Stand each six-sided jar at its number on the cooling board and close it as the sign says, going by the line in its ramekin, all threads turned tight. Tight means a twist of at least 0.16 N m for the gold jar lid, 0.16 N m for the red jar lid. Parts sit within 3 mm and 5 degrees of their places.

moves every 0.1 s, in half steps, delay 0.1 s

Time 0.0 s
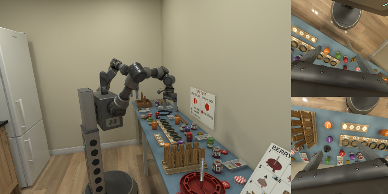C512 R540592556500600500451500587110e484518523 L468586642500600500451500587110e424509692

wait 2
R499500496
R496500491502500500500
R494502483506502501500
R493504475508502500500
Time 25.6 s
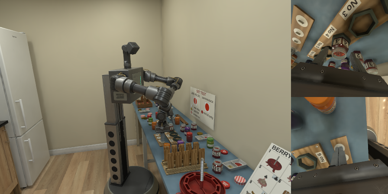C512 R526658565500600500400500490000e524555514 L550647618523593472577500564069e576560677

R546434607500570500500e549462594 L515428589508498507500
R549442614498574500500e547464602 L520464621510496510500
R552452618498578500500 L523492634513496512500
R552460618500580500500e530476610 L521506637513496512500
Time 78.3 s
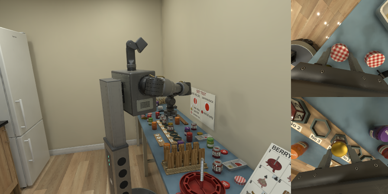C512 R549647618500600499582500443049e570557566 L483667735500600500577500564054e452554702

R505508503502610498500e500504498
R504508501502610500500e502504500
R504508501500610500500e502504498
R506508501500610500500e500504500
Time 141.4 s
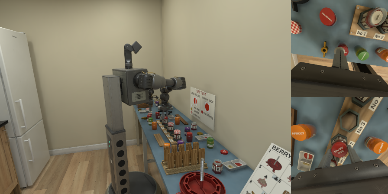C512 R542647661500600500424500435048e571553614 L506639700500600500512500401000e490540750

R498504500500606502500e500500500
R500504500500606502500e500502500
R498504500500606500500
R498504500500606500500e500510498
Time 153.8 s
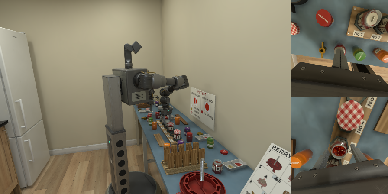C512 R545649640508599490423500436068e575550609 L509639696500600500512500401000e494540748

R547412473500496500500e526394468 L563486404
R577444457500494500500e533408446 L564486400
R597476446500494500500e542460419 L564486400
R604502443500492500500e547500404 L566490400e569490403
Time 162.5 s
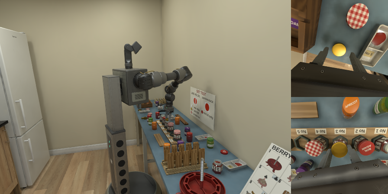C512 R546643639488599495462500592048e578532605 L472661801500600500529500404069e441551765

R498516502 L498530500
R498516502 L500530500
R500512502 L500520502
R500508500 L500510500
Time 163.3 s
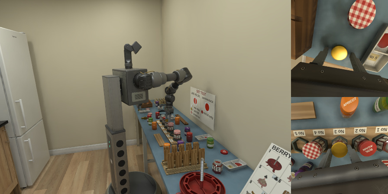C512 R546646640488599496470500595048e579535604 L472667802500600500529500404069e444555764

R498506500500600500500
R498506500500606500500e516528468
R498506500500606500500
R500506500500608500500
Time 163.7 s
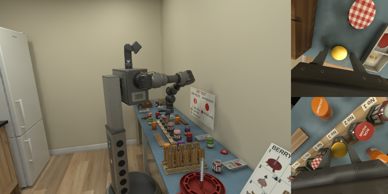C512 R546646640489599506546500589048e584541595 L472667802500600500528500404069e445555764

R500506500500606500500
R500506500500608500500e503522493
R500506500500606500500
R500506500498606502500
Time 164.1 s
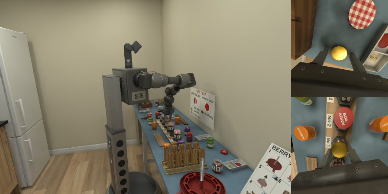C512 R546646640496599513595499532048e584546593 L472667802500600500529500404069e444555764

R500506500498606502500
R500506500500608500500e485516526
R500506500500608500500
R500506500500608502500 L500500500
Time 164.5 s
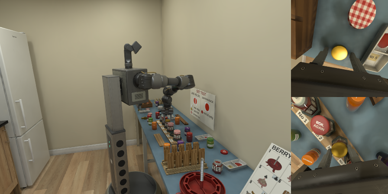C512 R546646640505599512594500466048e583548596 L472667802500600500529500404069e444555764

R500506500500606500500
R500506500500606500500e481500535
R500506500500606502500e479486537
R500506500500606500500e481486535
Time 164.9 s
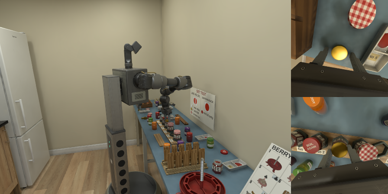C512 R546647640512599505542500409048e579550602 L472667802500600500529500404069e444555764

R500506500500606500500e484490528
R500506500500606500500e488498519
R500506500502606500500e489492517
R500506500502608500500
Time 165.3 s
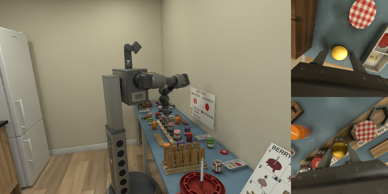C512 R546647640512599495468500405048e576547608 L472667802500600500529500404069e444555764

R500506500500606500500e501514496
R500506500500608500500e503502495
R500506500502608500500e505502493
R500506500502608500500
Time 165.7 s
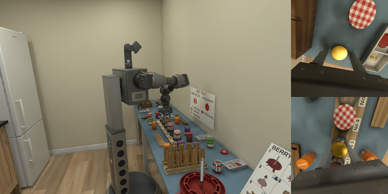C512 R546647640506599488411500455048e575547609 L472667802500600500529500404069e444555764

R500506500500606500500
R500506500500602500500e514524472
R500506500500596500500
R500506500500562500500
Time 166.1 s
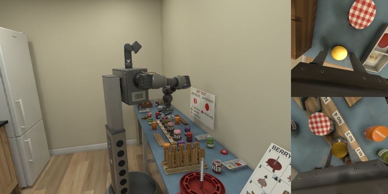C512 R546647640496599488405500530048e578550604 L472667802500600500529500404069e444555764

R500506500500524500500
hold
hold
hold
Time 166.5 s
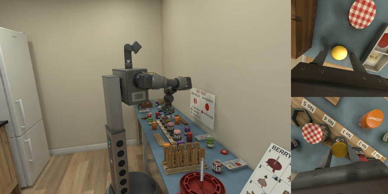C512 R546647640493599489416500554048e579552601 L472667802500600500529500404069e444555764

hold
hold
L502502502
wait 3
R500506500500500500510 L500500500500500500467
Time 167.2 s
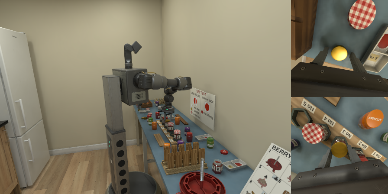C512 R546647640493599489416500554048e579552601 L472667802500600500528500404069e444555764

hold
hold
hold
hold
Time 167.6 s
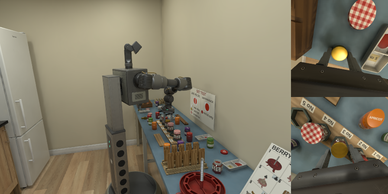C512 R546648640493599489416500554058e579553601 L472667802500600500528500404049e444555764

hold
R500498500503480497500
R500496500507446496500
R500496500509416496500
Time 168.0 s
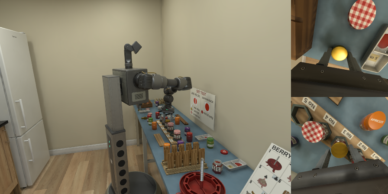C512 R546647640496599491408500539058e579551602 L472667802500600500529500404049e444555764

R498498500512400497500e501478504
R500500500512400499500
R502502500513406501500e508482490
R500502498509428502500
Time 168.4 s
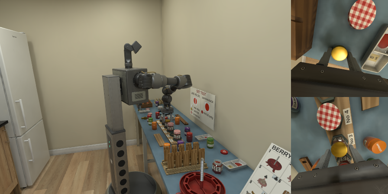C512 R545647640501600497403500476058e579548602 L472667802500600500528500404049e444555764

R500500498502466502500
R500500500500492502500
R500500500
R500500500500500500500
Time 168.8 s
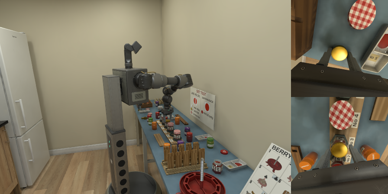C512 R545647640500600500411500454058e580547601 L472667802500600500529500404049e444555764

hold
hold
R500500500500500500478
hold
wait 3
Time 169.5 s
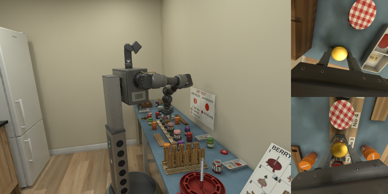C512 R546647640500600500411500454049e580547601 L472667802500600500529500404049e444555764

hold
R500500498500506500500
R500502498500532500500
R500504498500562500500
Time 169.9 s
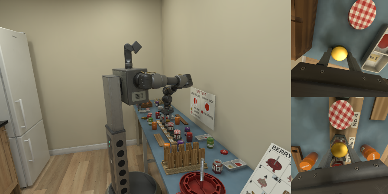C512 R546647640500600500409500458048e580547601 L472667802500600500529500404049e444555764

R500506500500586500500
R500506500500600500500e502520491
R500506498500606500500
R498506498500598500500
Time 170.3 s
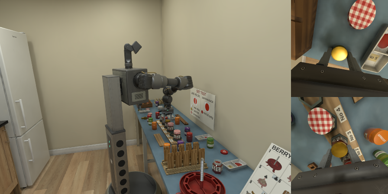C512 R546648640500600500402500519048e581550599 L472667802500600500528500404049e444555764

R498504500500568500500
R498504500
hold
hold
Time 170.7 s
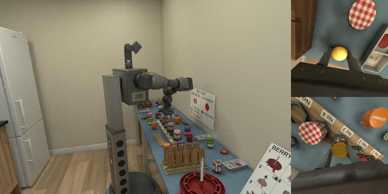C512 R546648640500600500415500553048e581553598 L472667802500600500529500404049e444555764

R498504500500506500520
hold
hold
hold
hold
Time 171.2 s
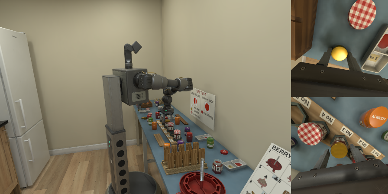C512 R546648640500600500416500554068e581554598 L472667802500600500528500404049e444555764

hold
R502484498 L502484498500498500500
R501456496 L503456495500496500500
R512432481500504500500e518444480 L512430479500484500500
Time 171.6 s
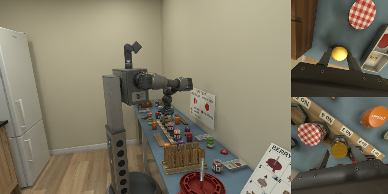C512 R546647640500600500416500555068e581553598 L472666802500600500529500404049e444554764

R527422453500510500500e528412459 L524416452500464500500
R545434423500518500500e537416426 L540422422498444500500
R557458402500522502500e540448393 L554444400498430500500e484480503
R560484391500524502500e537478375 L562464390498422502500e498494498
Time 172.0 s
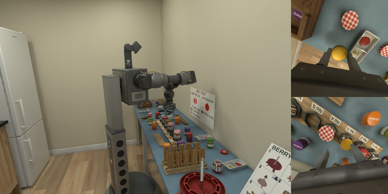C512 R551633631501600500421501561068e586538589 L477651792501600500552500414049e435544765

R562498388500526500500e527494367 L566476388498418502500e520500500
R559502387500526500500e518496363 L566482388498416500500
R555502386498526500500 L562484388500416500500
R553502384498526500500 L561484386500416500500
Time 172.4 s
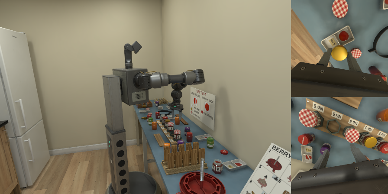C512 R564631607500600501433500575068e592535561 L491644769500600500590500457049e439544766

R551504385500526500500 L562484388498416500500
R550502383500526500500 L564482388498416500500
R546502384500526500500 L564482388500416500500
R544502382500526500500 L564482388500416500500e606494477
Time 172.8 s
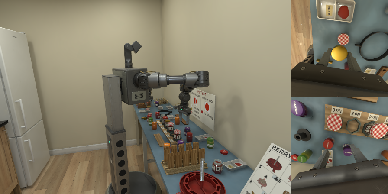C512 R575631582500600501449499586068e589535530 L504641745500600500599500517049e453546764

R542502381498526498500 L562484388498416500500e614480469
R539502379498528498500 L562482388498416500500e620474458
R537502379500528500500 L563484386500414500500e620480448
R535502376500526500500 L563488386500414500500e618480438
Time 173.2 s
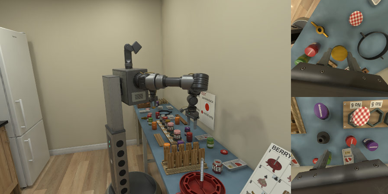C512 R585632554500600500470500595068e573536497 L519637718500600500565500576049e483542754

R533502376500526500500 L564494388500414500500e612492429
R529504377498526500500 L561500393500418500500e599506426
R527504378498526500500 L554506400500424500500
R525504378500526498500 L547516416500436498500
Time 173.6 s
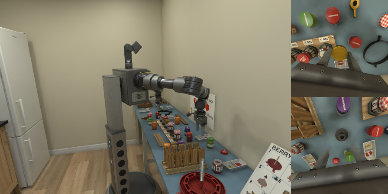C512 R590632530499600501486499599068e561538484 L531636697499600501517499599049e500542742

R522506376500526498500 L536528437500450498500
R520508377498526498500 L522532460498468498500
R517512378498526500500 L509530484498486498500
R513520381498526500500 L502524498
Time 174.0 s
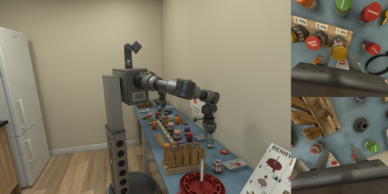C512 R595634504500600501505499600068e548540475 L538641683500600500480500598049e511548731

R513524389500524498500 L500512502500500500500
R510534406498520498500
R506542431498514498500
R504542460
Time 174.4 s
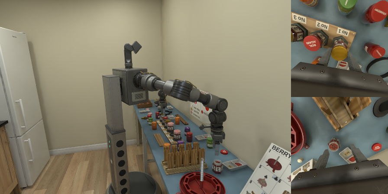C512 R598639480500600501523499597068e545540473 L539644682500600500478500598049e511551730

R503534485500502500500
R502522498
L498500500
R498502502
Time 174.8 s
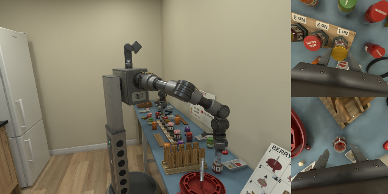C512 R598647474500600500526500597068e548541475 L539644682500600500478500598049e511551730

hold
hold
hold
hold
hold
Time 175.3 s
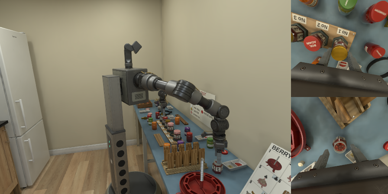C512 R598647475500600500526500597068e548542475 L539644682500600500478500598049e511551730

L498498500
hold
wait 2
R502518500 L498508498
R502538500 L496516499
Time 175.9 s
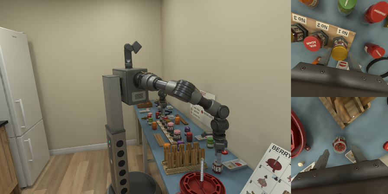C512 R598647475500600500526500597068e548542475 L539644682500600500478500598049e511551730

R500548500 L498518498
R500546500 L500512500
R500536500 L500512500
R502524500 L500510500498506500500
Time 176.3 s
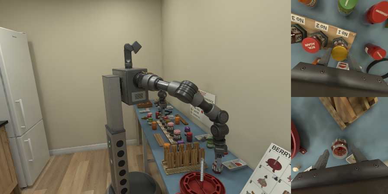C512 R598656475500600501526500597068e553544478 L538646682500600501478499598049e511552730

R500512502 L502508502498530500500e503494497
L502508502498560500500
L502508500500584500500
L500508500500598500500
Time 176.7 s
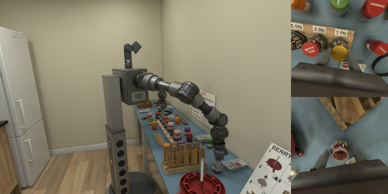C512 R598659474500600500526500597068e554545480 L538646682500600500499500600049e511551730

L500504502500606500500e509478494
R500498500 L500504500500608500500
L500504500500606498500
L500504500500606498500
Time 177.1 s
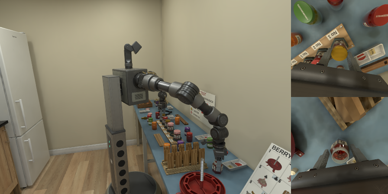C512 R598659474500600500526500597068e554545479 L538647682500600500574500567049e513546728

L500504500500606500500e510478490
L500504500500608500500
L500504500500608500500
L500504498500606500500
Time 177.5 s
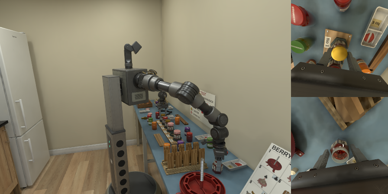C512 R598659474500600500526500597068e554545479 L538647682500600500600500506049e515543727

L500504498500604500500e510480488
L498504498498606500500
Re498502500 L498502498498606500500e500500500
L498504498500606500500
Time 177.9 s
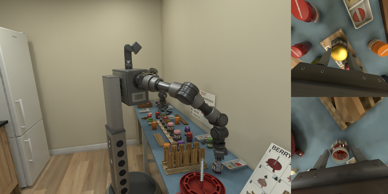C512 R598659474500600500526500597068e553546479 L539647682500600500569500427049e516539724

Re500500502 L498502498498606500500e498504502
L498502498498608500500
L498502498498606500500e502498498
L498502498500606500500e497506503
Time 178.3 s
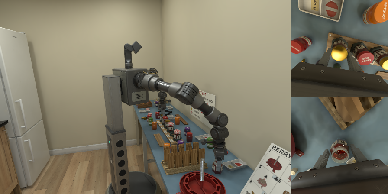C512 R598659474500600500526500597068e553546479 L539647682500600500508500400049e517539724

L498502498500606500500
L498502498498604502500e500506500
Re500498500 L498502500498606502500e497508503
L498502500500606500500
